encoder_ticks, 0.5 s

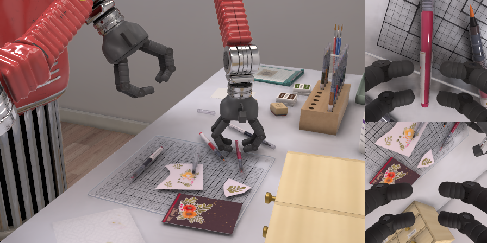R joints 82 12 -70 122 52 -102 32, 450 76 977, 50 27 -82, 29 84 46, 25, tips 18 -21 131, 18 20 131, -18 20 131, -18 -20 131. L joints -63 138 35 99 103 -49 78, 513 313 756, 0 0 -100, -83 -55 0, 25, tips 18 21 130, 18 -20 131, -18 -20 131, -18 20 130. Torso joints 361. Camera 1033 -652 1304, -53 75 -40, 81 58 -1
2980,2184,1254,3439,2640,890,2408,25,18,-21,131,18,20,131,-18,20,131,-18,-20,131,1331,3616,2451,3174,3215,1489,2936,25,18,21,130,18,-20,131,-18,-20,131,-18,20,130,361

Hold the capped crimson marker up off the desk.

2980,2184,1254,3439,2640,890,2409,25,18,-21,130,18,21,130,-18,21,130,-18,-21,130,1329,3615,2450,3174,3213,1491,2937,9,18,14,130,18,-11,131,-18,-11,131,-18,13,130,361
